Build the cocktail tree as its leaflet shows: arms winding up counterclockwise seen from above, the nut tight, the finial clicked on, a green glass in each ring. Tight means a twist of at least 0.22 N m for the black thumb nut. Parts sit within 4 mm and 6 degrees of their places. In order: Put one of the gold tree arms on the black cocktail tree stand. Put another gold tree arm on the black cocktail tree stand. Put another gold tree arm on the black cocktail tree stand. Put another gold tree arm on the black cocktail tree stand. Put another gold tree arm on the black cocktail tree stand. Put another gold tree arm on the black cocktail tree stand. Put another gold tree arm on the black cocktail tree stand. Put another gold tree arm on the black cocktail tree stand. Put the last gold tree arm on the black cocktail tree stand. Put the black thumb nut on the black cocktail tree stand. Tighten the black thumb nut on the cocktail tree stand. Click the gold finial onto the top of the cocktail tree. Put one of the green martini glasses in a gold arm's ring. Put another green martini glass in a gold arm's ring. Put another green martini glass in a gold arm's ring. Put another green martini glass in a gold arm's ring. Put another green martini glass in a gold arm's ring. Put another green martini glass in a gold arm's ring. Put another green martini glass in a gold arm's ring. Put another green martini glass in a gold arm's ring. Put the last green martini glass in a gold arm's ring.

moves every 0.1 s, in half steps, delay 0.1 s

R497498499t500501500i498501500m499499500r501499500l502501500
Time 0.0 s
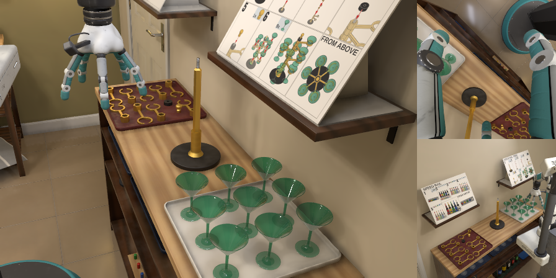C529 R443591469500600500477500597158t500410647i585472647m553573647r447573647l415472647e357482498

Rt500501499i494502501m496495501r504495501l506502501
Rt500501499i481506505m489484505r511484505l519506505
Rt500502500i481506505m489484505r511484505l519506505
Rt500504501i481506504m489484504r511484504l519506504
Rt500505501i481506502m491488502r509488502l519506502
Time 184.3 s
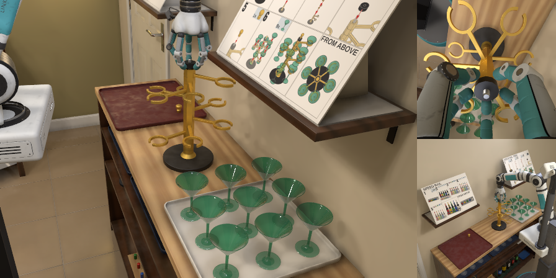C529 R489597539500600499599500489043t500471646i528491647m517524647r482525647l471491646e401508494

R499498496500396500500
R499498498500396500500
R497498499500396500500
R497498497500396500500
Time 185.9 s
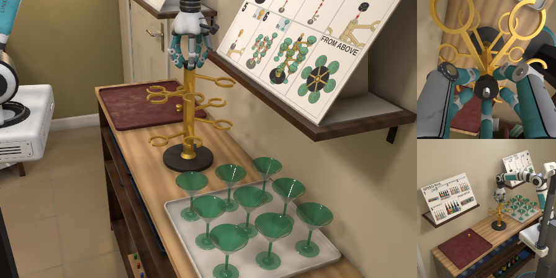C529 R489597539500600499400500507043t500471646i528491647m517524647r482525647l471491646e401508494

R499498498502470499500
R499498496
hold
Ri499500500r501499500
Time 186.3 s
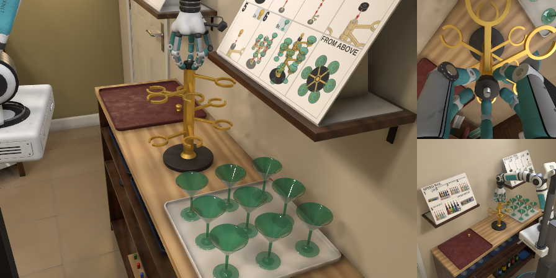C529 R489597539500600500404500474043t500471646i528491647m517524647r482525647l471491646e401508494

Rt500503501i495501500m498497500r503496500l503501501
Rt500504501i495502500m497496500r503495500l504501501
Rt500505500i495502500m497496500r504495500l504501500
Rt500506500i499500500m497496500r504495500l506502500
Rt500502499i496501498m499499499r502498499l503501499
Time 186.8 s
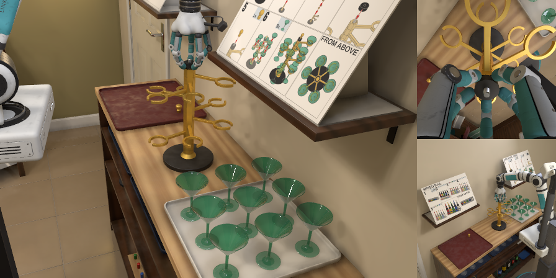C529 R489597539500600500403500474035t500474647i525492648m515521647r485520647l474492647e401508494

Rt500505497i491503496m497495497r504494496l506502497
Rt500506497i489504495m495493496r505492495l507502496
R497498499500502500500t500506497
R497498499500532500500m496494497r505494496
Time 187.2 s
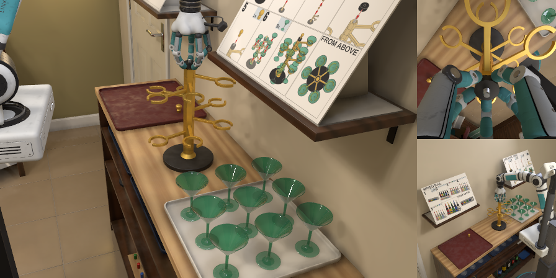C529 R489597539500600500403500474032t500476646i524492647m514519646r486519647l478493646e401508494

R497498497500572500500t500506497r506493496
R497498497500596500500t500507497i488505494m495493496r506492495l508502496
R497498497500602500500t500508497i487505494m494492496r507491495l509502496
R497496497500602500500t500508496m493492495
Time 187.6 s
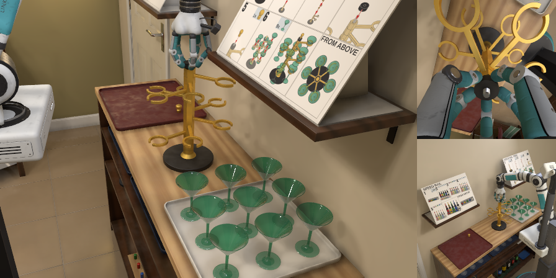C529 R489597539500600499402500520031t500476646i524492647m514519646r486519646l478493646e401508494

R497496497502602499500
R497498497502602499500i487506494m494492496
R497496497500604500500l510502496
R497496499501604502500
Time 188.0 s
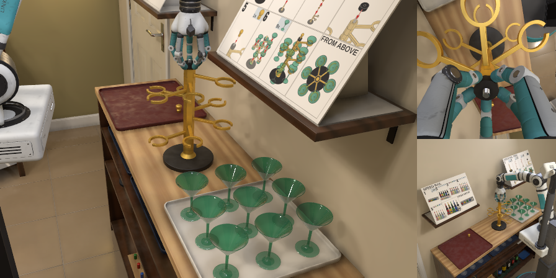C529 R489597539501600500444500583031t500476646i523492647m513519646r486519646l477493646e401508494

R497498499500602500500
R497498497500602500500
R497496497500602500500
R497498497502602499500
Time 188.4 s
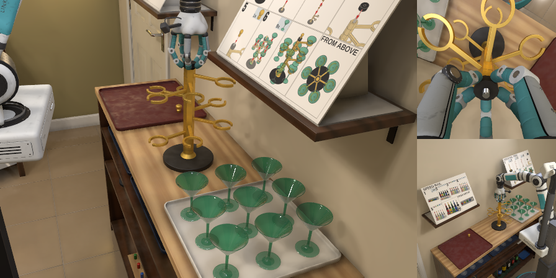C529 R489597539500600499519501598031t500476646i523492647m513519646r485518646l477493646e401508494

R495498498502602499500i488505494r509491494l511502495
R495496498500604500500
R497498499501604502500
R497498499500602500500
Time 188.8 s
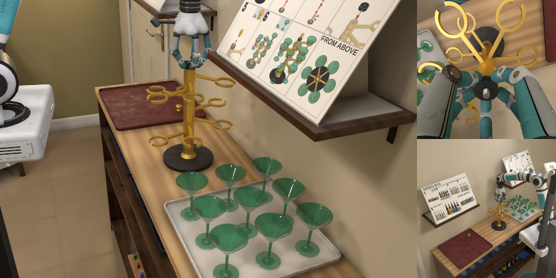C529 R489598539500600499583500556031t500476646i523492647m513519646r485519647l477493646e401508494

R496496499500602500500
R496498499502602499500
R497498499502602499500
R496496499500602500500
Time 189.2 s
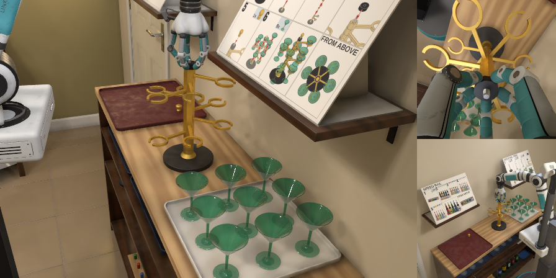C529 R489598539500600499598500482031t500477646i523492647m513519646r485519647l477493646e401508494

R497498499500604500500
R497498499502604499500
R497496499502602499500t500507497m495490494l510500495
R497498499500602500500
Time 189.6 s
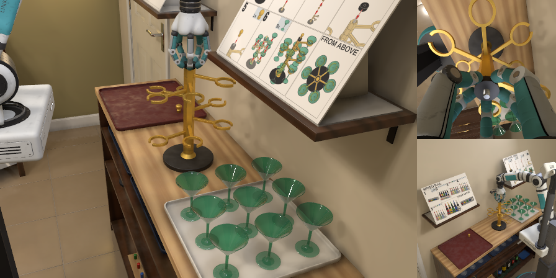C529 R489598539500600499557499418031t500477646i523492647m513519646r486519647l478494646e401508494

R497498499500602500500
R497496499502602499500
R497496499502602499500
R497496499500604500500
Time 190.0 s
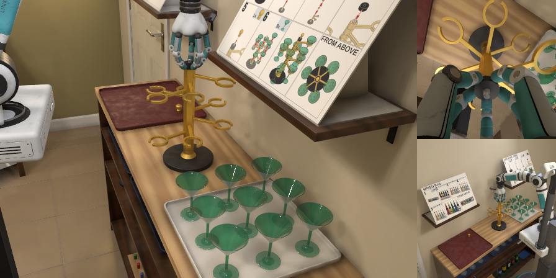C529 R489598539500600499483499402031t500477646i524492647m514519646r486519646l478493645e401508494

R497496499500602500500
R497496499502572499500i488506494m493492495l509500496
R497496499502530499500
hold
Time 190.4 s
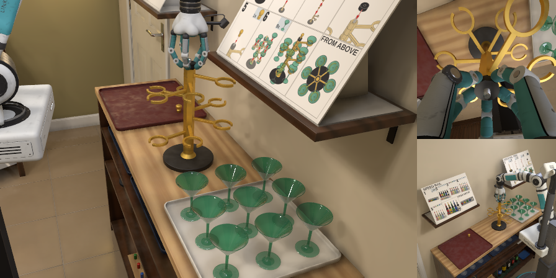C529 R489598539500600500424500435031t500476646i524492647m514519646r487519646l478493645e401508494

hold
Rt500505498i492504496m496494497r505493496l506500498
Rt500501499i498501499m499499499r501498499l501500499
Rt500499500i501500500m500501500r500501500l499500500
Rm500501500r500501500
Rt500499500r500501500l499500500
Rt500499500i500500499m500501500r499501500l499499500
Rt500497500i503499500m502502500r498502500l497499500
Rm502503500
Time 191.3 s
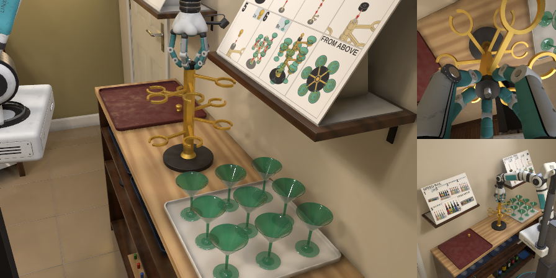C529 R489598539500600500422500437035t500474646i526492647m516521646r486521647l476493646e401508494

Ri502499500
Rt500499500m500501500r498502500l498499501
R499498496500488500500t500499500m500501500
R499498496500448500500t500499500l498499501
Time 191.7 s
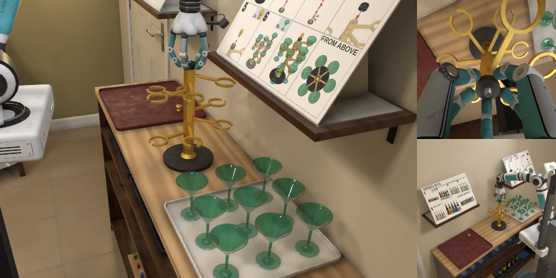C529 R489598539500600500422500437041t500472646i529491647m517523646r484523647l474492646e401508494

R499498496500412500500t500499500
R499498496500400500500
R497498497500398500500
R497498497500398500500
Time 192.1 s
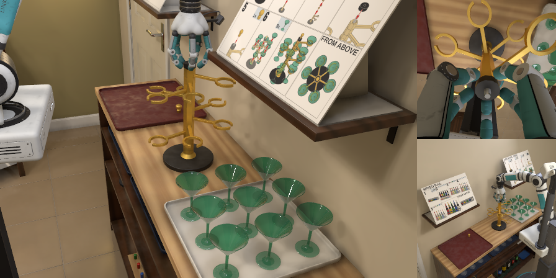C529 R489598539500600500467500406043t500471646i529490647m517524646r483524647l472491647e401508494

R499498496500398500500
R499498496500398500500
R499498498500398500500
R499498498500396500500
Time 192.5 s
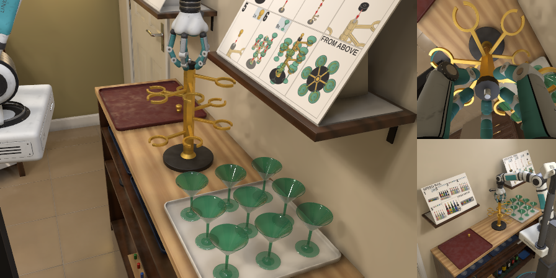C529 R489598539500600499543499410043t500471646i529490647m517524646r483524647l472491647e401508494

R499498496500396500500
R497498497500398500500
R497498497500398500500
R499498498500398500500
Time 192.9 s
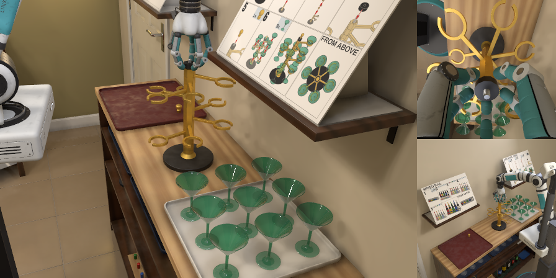C529 R489598539500600499594499467043t500471646i529490647m517524646r483524647l472491647e401508494

R499498498500398500500
R499498496500398500500
R499498496500398500500
R497498497500398500500
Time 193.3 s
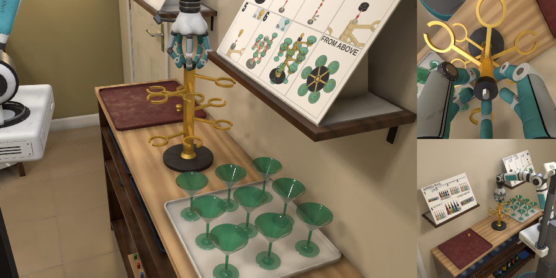C529 R489598539500600500590500543043t500471646i529490647m517524646r483524647l472491647e401508494

R497498497500398500500
R499498498500398500500
R499498498500398500500
R499498496500398500500
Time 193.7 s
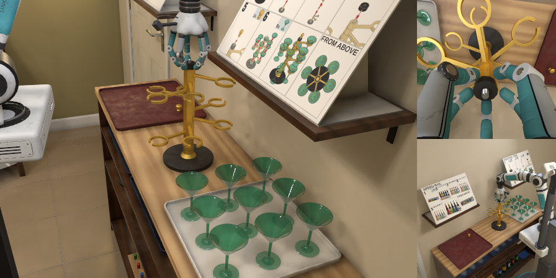C529 R489598539500600500534500594043t500471646i529490647m517524646r483524647l472491647e401508494

R499498496500396500500
R497498497500396500500
R497498497500398500500
R499498496499398498500
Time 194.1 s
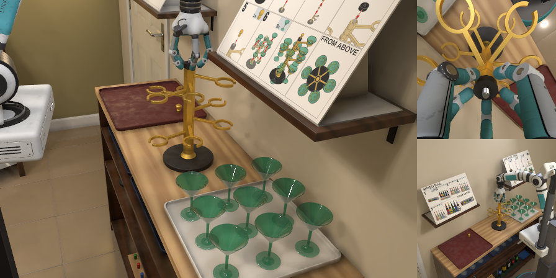C529 R489598539500600500457500590043t500471646i529490647m517524646r483524647l472491647e401508494

R499498496499398498500
R497498499500398500500
R497498499500398500500
R499498496500398500500
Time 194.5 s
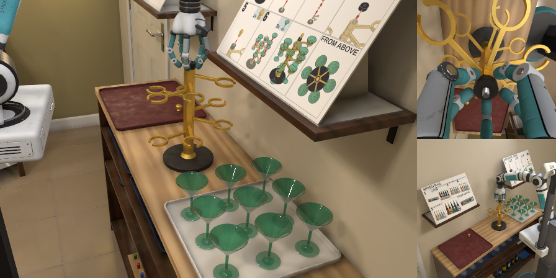C529 R489598539500600500406500534043t500471646i529490647m517524646r483524647l472491647e401508494

R499498496500410500500
R499498496500450500500
R499498496500484500500
hold
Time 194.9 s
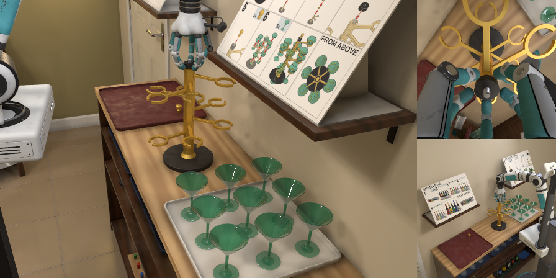C529 R489598539500600499403500474043t500471646i529490647m517524646r483524647l472491647e401508494

hold
R497498499t500502500i497501500m499499500r501498500l503501500
Rt500504500i495502500m498496500r503496500l505501500
Rt500504500i495502500r503496500
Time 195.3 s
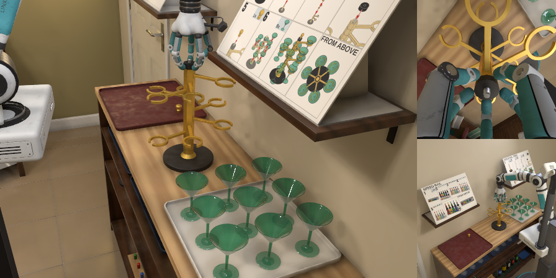C529 R489598539500600499404500473041t500472646i528491647m517524646r483523647l473491647e401508494

R499498496t500504501i494502500m497496501r503496500l505502500
Rt500499500i499500499m497497500r503496500l504502500
Rt500501499i497501498m499499499r501498499l502501499
Rt500505497i493502496m497495496r503495497l506502496
Rt500507497i490503496m495493496r504494496l508503495
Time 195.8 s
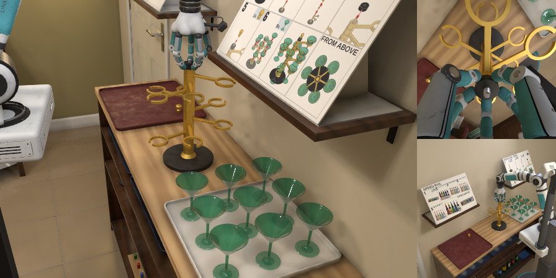C529 R489598539500600499404500473034t500474647i525492647m515520647r486519647l477493647e401508494

R499498496502514499500
R497496497502552499500m496493497
R497496497500586500500l508502497
R499496496500600500500i491504496r504494497
